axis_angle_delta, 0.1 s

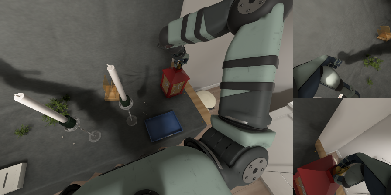R 509 -357 238, 0 -1 -100, 30 -95 0, 22, tips 13 23 103, 20 57 105, 5 58 104, -8 34 53. L 419 553 519, 0 0 -100, -98 19 0, 81, tips 13 10 103, 18 -89 104, 3 -90 105, -11 -90 102. Base. Head -20 59. Camera 118 -22 686, 48 -18 -86, -34 -94 0

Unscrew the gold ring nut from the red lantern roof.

right position: 0.0 0.0 0.1; rotation: -0.01 0.01 1.00 10.5; gripper: 0.6; thumb: 0.1 1.2 -0.3; index: -0.1 -0.8 -0.2; middle: 0.0 -0.8 -0.2; ring: 0.0 0.0 -0.1
left position: 0.0 0.0 0.0; thumb: 0.0 0.0 0.0
base: 0.0 0.0 0.0
